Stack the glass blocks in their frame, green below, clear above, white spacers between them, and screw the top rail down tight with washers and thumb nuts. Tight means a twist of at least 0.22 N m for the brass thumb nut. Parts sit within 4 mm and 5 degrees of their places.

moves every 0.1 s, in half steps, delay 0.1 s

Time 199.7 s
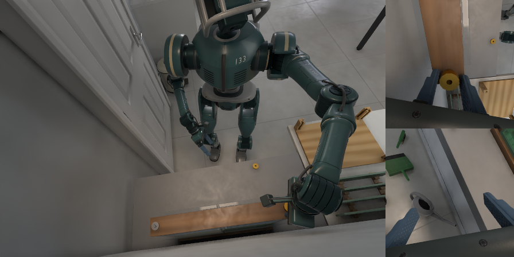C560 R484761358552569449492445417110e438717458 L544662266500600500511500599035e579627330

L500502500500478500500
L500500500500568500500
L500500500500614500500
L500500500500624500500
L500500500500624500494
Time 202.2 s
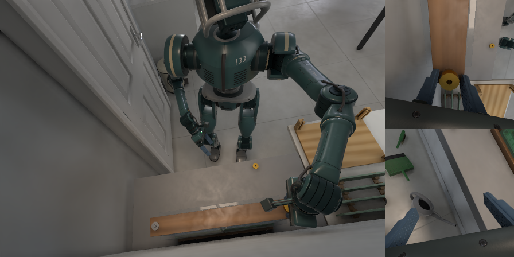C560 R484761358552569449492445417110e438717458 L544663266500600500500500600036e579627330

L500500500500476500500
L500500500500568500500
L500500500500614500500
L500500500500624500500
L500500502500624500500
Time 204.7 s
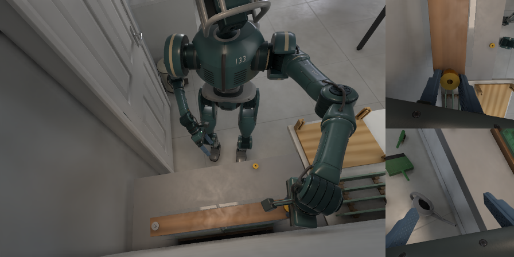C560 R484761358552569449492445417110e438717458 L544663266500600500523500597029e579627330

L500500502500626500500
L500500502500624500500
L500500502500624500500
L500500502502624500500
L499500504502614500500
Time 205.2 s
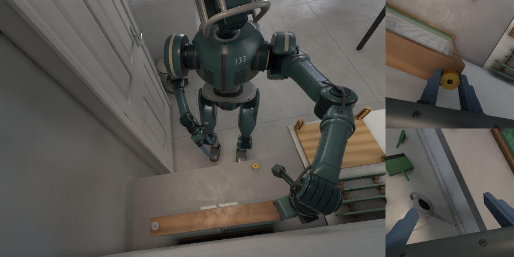C560 R484761358552569449492445417110e438717458 L544663266500600499598500521029e579628329

L501498504500574500500
L501498504500530500500
hold
L502498502502500500500
hold
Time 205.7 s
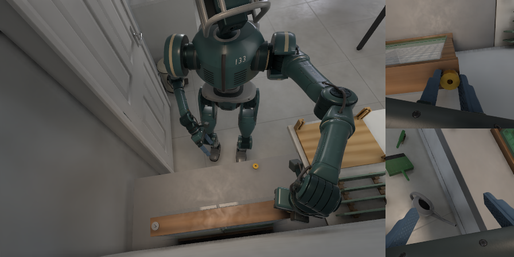C560 R484761358552569449492445417110e438717458 L543663266500600499597500476029e579628329

hold
L502498502500448500515
L502498502500398500507
L502498502500378500500e502492502
L500500500500376500500
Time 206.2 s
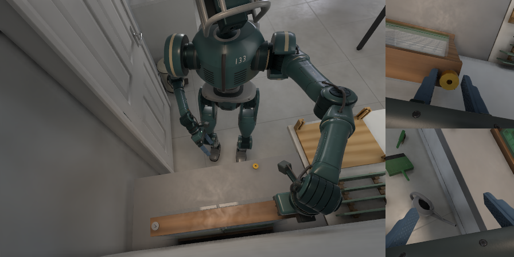C560 R484761358552569449492445417110e438717458 L544662266500600500598500522036e579628329

L500500500500376500500
L500500500500376500500
L500500500500376500500
L500500500500374500500
L500500500500376500500
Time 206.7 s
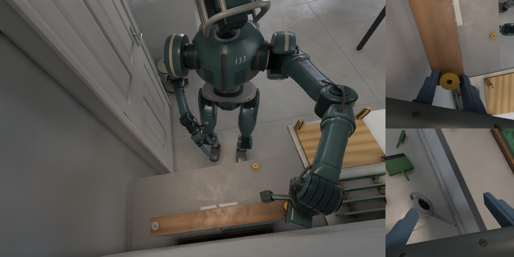C560 R484761358552569449492445417110e438717458 L544662266500600500523500597036e579627330

L500500500500392500488
L500500500500478500500
L500500500500566500500
L500500500500614500500
L500500500500622500500
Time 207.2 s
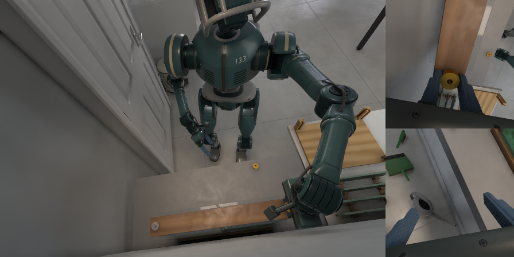C560 R484761358552569449492445417110e438717458 L544662266500600500501500600027e579627330

L500500502500624500500
L500500502500624500500
L500500502500624500500e500496500
L500500502502624500500
L500500502502622500500
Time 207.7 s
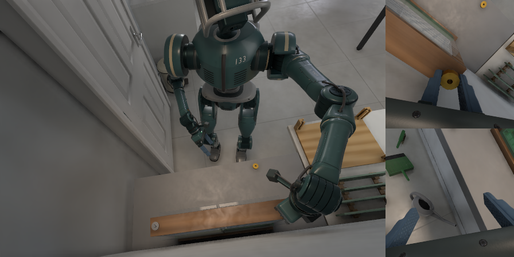C560 R484761358552569449492445417110e438717458 L544662266500600499591500542027e579627330

L502500502502606500514
L502500502500526500508
L502498502500434500500
L500498500500386500500
L498500500500378500500
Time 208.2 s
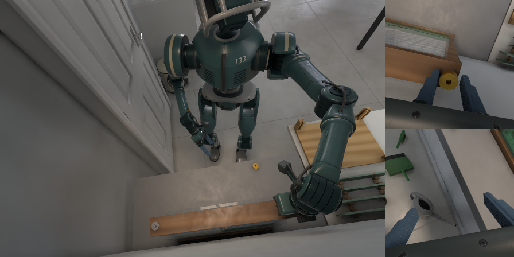C560 R484761358552569449492445417110e438717458 L544662266500600500597500522035e579627330

L498500500500376500500
L500500500500374500500
L500500500500376500500
L500500500500378500500
L502500500500376500500e502488502
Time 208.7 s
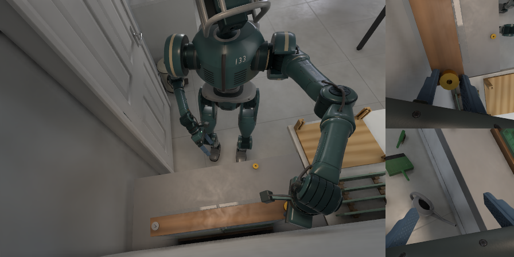C560 R484761358552569449492445417110e438717458 L543662266500600500522500597035e579627330

L502500500500392500489
L500498500500478500500
L500500500500568500500
L500500500500614500500
L500500500500622500500
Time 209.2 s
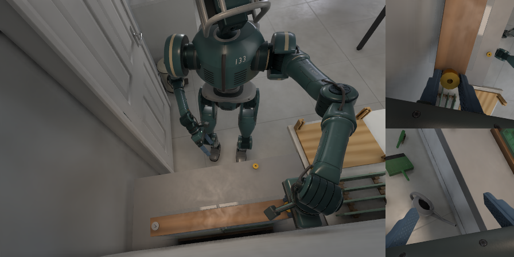C560 R484761358552569449492445417110e438717458 L544662266500600500502500600029e579626330

L500500502500622500494
L500500502500624500500
L500498502500624500500
L500498502500626500500
L500498502502624500500
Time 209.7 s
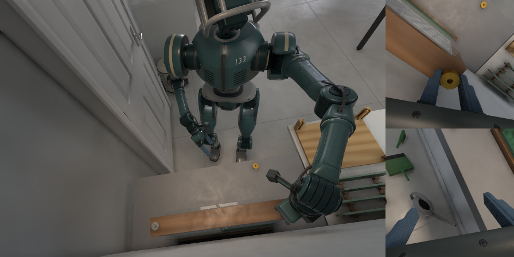C560 R484761358552569449492445417110e438717458 L544662266500600499590500543029e579627330

L500498502502616500500
L502498502500572500500
L502498502500530500500
hold
hold
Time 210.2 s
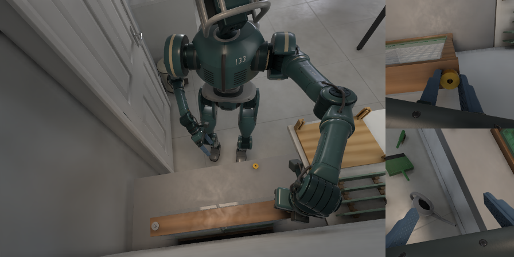C560 R484761358552569449492445417110e438717458 L543662266500600499597500476029e579628329

L502498502500448500515
L502498502500398500507
L502498502500378500500
L500500500500376500500
L500502500500376500500
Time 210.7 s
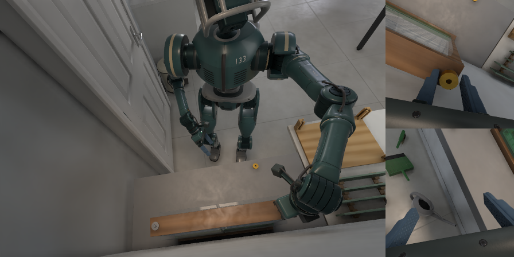C560 R484761358552569449492445417110e438717458 L544662266500600500590500543036e579627330

L500500500500376500500
L500500500500376500500e500490502
L500500500500378500500
L500500500500376500500
L500500500500394500488
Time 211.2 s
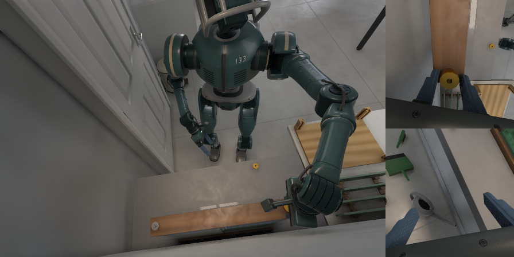C560 R484761358552569449492445417110e438717458 L544662266500600500500500600036e579626330

L500500500500476500500
L500500500500568500500
L500500500500616500500
L498500500500622500500
L498500502500624500500
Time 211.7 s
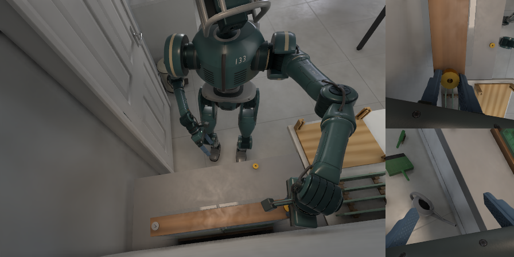C560 R484761358552569449492445417110e438717458 L544662266500600500524500597027e579626330

L500500502500624502500
L500500502502622502500
L499500504502622500500
L499500504500624500500
L499500504500608500515
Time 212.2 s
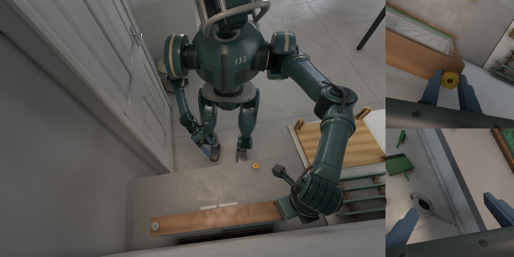C560 R484761358552569449492445417110e438717458 L544662266500600499598501521027e579627329

L501500504500524500508
L502500502500434500500
L500500498502386500500
L500500498502376500500
L500500500500376498500e497490503
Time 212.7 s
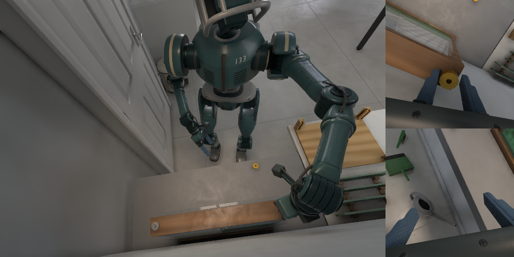C560 R484761358552569449492445417110e438717458 L544662266499600500590501544035e580628329

L500500500500378498500
L500498500500376500500
L500500500498376500500
L500500500498378500500
L500500500500394500489
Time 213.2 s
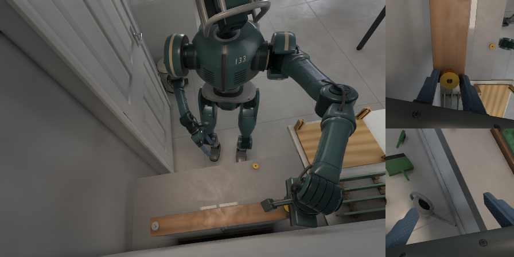C560 R484761358552569449492445417110e438717458 L544662266500600499500501600035e579626330

L500500500500476500500
L500500500500566500500
L500500500500614500500
L500500500500624500500
L500500502500624500494
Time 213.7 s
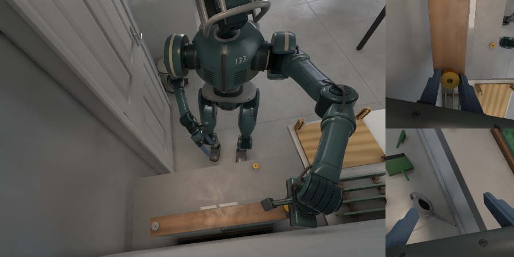C560 R484761358552569449492445417110e438717458 L544662266500600499524501597029e579627330

L500500502502624500500
L500500502502622500500
L500500502500624500500
L500500502500624500500
L502500502502614500500
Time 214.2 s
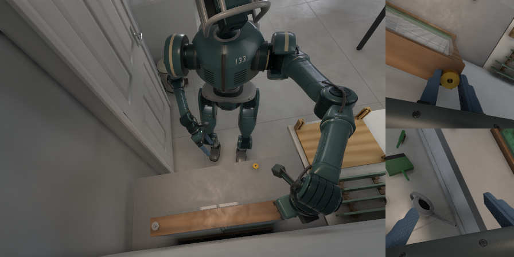C560 R484761358552569449492445417110e438717458 L544662266500600499598500520029e579628329

L502500502502574500500
hold
hold
hold
L502500502500450500515
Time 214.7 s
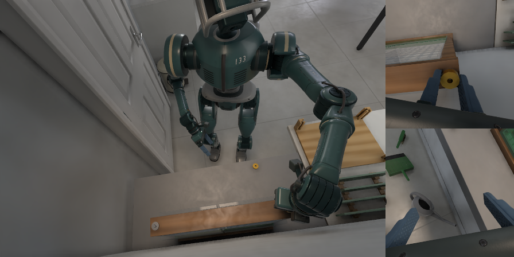C560 R484761358552569449492445417110e438717458 L543662266500600499597500477029e579628329

L502500502500400500507
L502500502500378500500e502492502
L500500502500376500500
L500500500500376500500
L500500500500376500500
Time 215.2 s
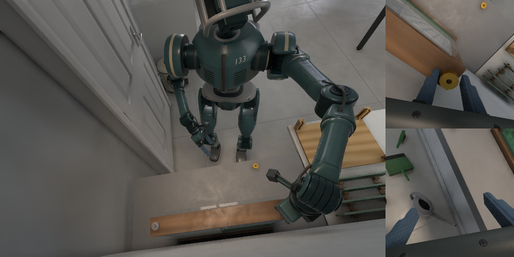C560 R484761358552569449492445417110e438717458 L544662267500600499578500562036e579627330

L500500500500376500500
L500500500500378500500
L500500500500376500500
L500500500500394500488
L500500500500476500500
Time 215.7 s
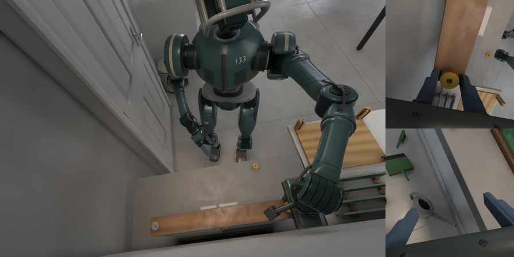C560 R484761358552569449492445417110e438717458 L544662266500600500479500598036e579627330

L500500500500566500500
L500500500500614500500
L500500500500624500500
L500500502500624500500
L500500502500624500500
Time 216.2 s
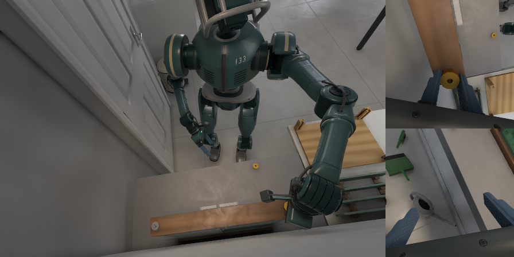C560 R484761358552569449492445417110e438717458 L544662266500600499545501589028e579627330

L500500502502624500500
L500500502502622500500
L500500502500622500500
L502500502500606500515
L502500502502524500508e500494502
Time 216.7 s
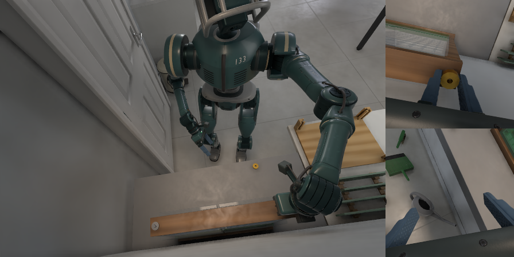C560 R484761358552569449492445417110e438717458 L543662266500600499600500499028e579628329

L500500502500434500500
L498500500500386500500
L500500500500376500500
L500498500500376500500
L500498500500376500500
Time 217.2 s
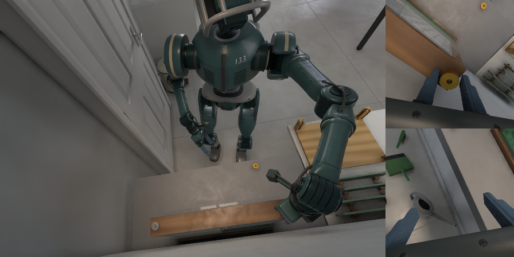C560 R484761358552569449492445417110e438717458 L544663266500600500578500562036e579627330

L500500500500376500500
L500502500500378500500
L500500500500376500500
L500500500500394500489
L500500500500476500500
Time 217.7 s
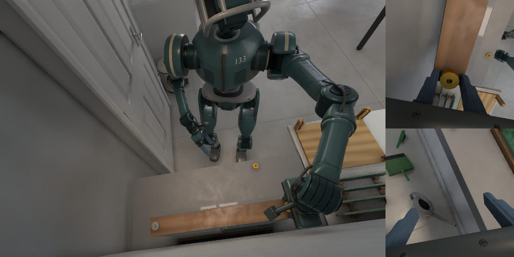C560 R484761358552569449492445417110e438717458 L544662266499600500479500598035e580627330

L500500500500568500500
L500500500500614500500
L500500500500624500500
L500500500500624500495
L500500502500624500500
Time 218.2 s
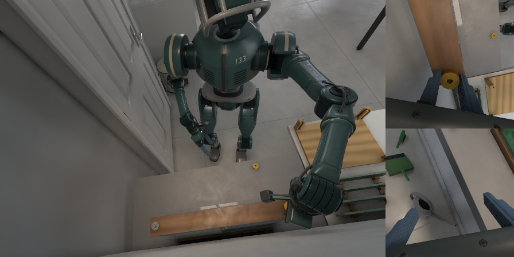C560 R484761358552569449492445417110e438717458 L544662266500600500545501589029e579627330

L500500502500624500500
L500500502500622500500
L502500502500624500500e500494500
L502500502502616500500
L502500502502574500500
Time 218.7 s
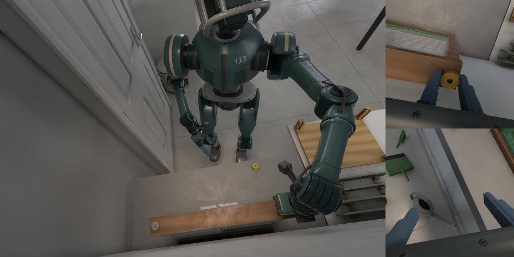C560 R484761358552569449492445417110e438717458 L543663266500600499600500498029e579628329

hold
L502500502500504500500
hold
hold
L502500502500450500515
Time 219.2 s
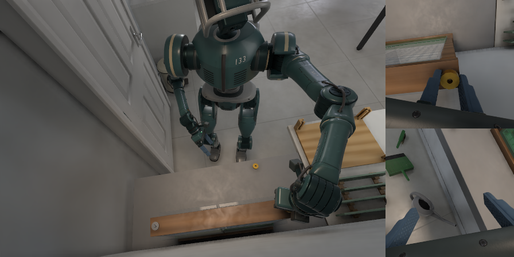C560 R484761358552569449492445417110e438717458 L543663266500600499597500476029e579627330

L502500502500400500507
L500500500500378500500
L500500500500376500500
L500500500500376500500
L500498500500376500500
